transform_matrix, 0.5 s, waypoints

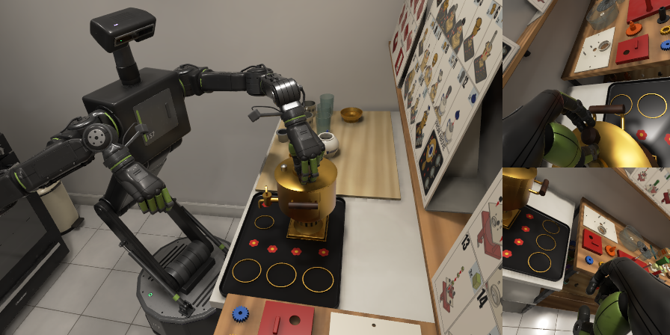R 392 -301 257, 0 0 -100, 100 0 0, 8, tips 17 31 106, 18 64 108, 7 43 74, -10 41 66, -22 39 60. L 646 -13 248, -1 1 -100, -84 55 2, 22, tips 14 -28 125, 25 -65 126, 6 -65 126, -10 -43 56, -22 -42 51. Base. Camera 1024 -708 827, -51 65 -56, 83 55 -12
right matrix: -0.003 1.000 -0.003 0.392 1.000 0.003 0.000 -0.301 0.000 -0.003 -1.000 0.257; gripper: 0.008; thumb: 0.017 0.031 0.106; index: 0.018 0.064 0.108; middle: 0.007 0.043 0.074; ring: -0.010 0.041 0.066; little: -0.022 0.039 0.060
left matrix: -0.546 -0.838 -0.014 0.646 -0.838 0.546 0.006 -0.013 0.002 0.015 -1.000 0.248; gripper: 0.022; thumb: 0.014 -0.028 0.125; index: 0.025 -0.065 0.126; middle: 0.006 -0.065 0.126; ring: -0.010 -0.043 0.056; little: -0.022 -0.042 0.051
base: 0.000 0.000 0.000

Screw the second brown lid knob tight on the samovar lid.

right matrix: -0.003 1.000 -0.007 0.392 1.000 0.003 0.003 -0.301 0.003 -0.007 -1.000 0.256; thumb: 0.017 0.031 0.107; index: 0.018 0.063 0.108; ring: -0.010 0.041 0.065; little: -0.021 0.040 0.059
left matrix: 0.356 -0.934 -0.014 0.647 -0.934 -0.356 0.003 -0.014 -0.008 0.012 -1.000 0.249; gripper: 0.033; thumb: 0.015 -0.023 0.124; index: 0.023 -0.071 0.126; middle: 0.006 -0.071 0.126; ring: -0.010 -0.041 0.064; little: -0.022 -0.040 0.055
